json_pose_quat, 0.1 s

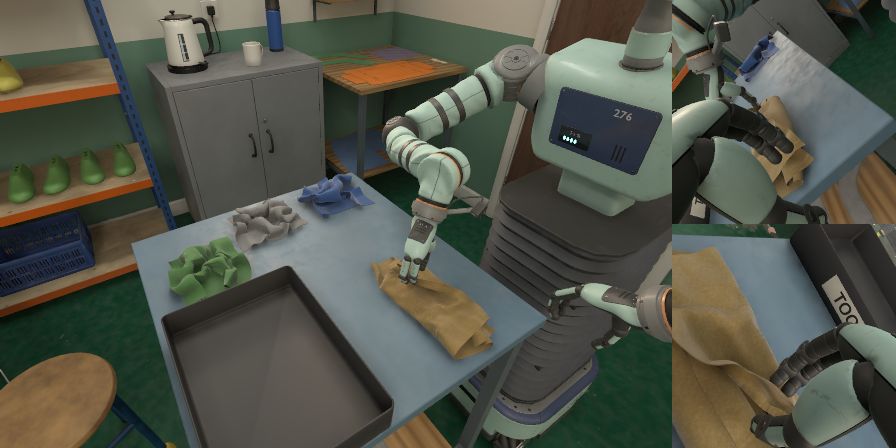R 525 -35 54, -13 -5 -99, 93 34 -14, 26, tips 13 21 104, 17 59 105, 4 60 105. L 445 221 112, 0 -14 -99, -4 99 -14, 48, tips 13 -9 104, 18 -69 106, 4 -70 105. Base. Camera 935 335 576, -41 -68 -60, -85 52 -1
{"right": {"position": [0.525, -0.035, 0.054], "rotation": [0.039, -0.570, -0.819, 0.058], "gripper": 0.026, "thumb": [0.013, 0.021, 0.104], "index": [0.017, 0.059, 0.105], "middle": [0.004, 0.060, 0.105]}, "left": {"position": [0.445, 0.221, 0.112], "rotation": [0.001, -0.020, 0.997, -0.069], "gripper": 0.048, "thumb": [0.013, -0.009, 0.104], "index": [0.018, -0.069, 0.106], "middle": [0.004, -0.070, 0.105]}, "base": [0.000, 0.000, 0.000]}

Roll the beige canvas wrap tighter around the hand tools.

{"right": {"position": [0.526, -0.035, 0.048], "rotation": [0.038, -0.570, -0.819, 0.058], "gripper": 0.030, "thumb": [0.013, 0.018, 0.104], "index": [0.017, 0.060, 0.106], "middle": [0.004, 0.061, 0.106]}, "left": {"gripper": 0.049, "thumb": [0.013, -0.008, 0.104], "index": [0.018, -0.069, 0.105], "middle": [0.003, -0.069, 0.105]}}
